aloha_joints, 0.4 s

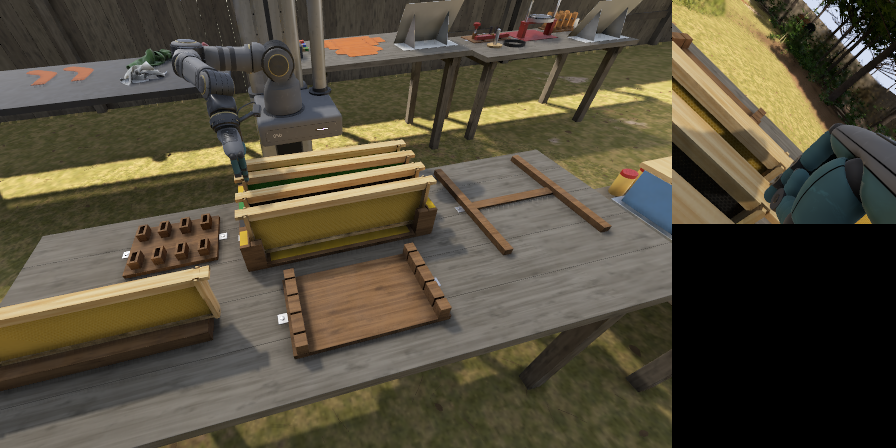R joints 91 82 94 114 79 -47 -148, 524 -145 198, 17 5 -98, 99 -1 17, 0, tips 18 37 67, 15 39 104, 5 36 63. Torso joints 576. Base. Camera 1164 -70 613, -71 16 -69, 24 97 -3
[1.589, 1.424, 1.639, 1.991, 1.373, -0.822, -2.575, 0.00, 0.018, 0.037, 0.067, 0.015, 0.039, 0.104, 0.005, 0.036, 0.063, 0.576, 0.000, 0.000, 0.000]

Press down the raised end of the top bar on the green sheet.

[1.739, 1.452, 1.614, 2.154, 1.321, -0.799, -2.551, 0.00, 0.018, 0.038, 0.067, 0.015, 0.040, 0.104, 0.005, 0.037, 0.063, 0.577, 0.000, 0.000, 0.000]
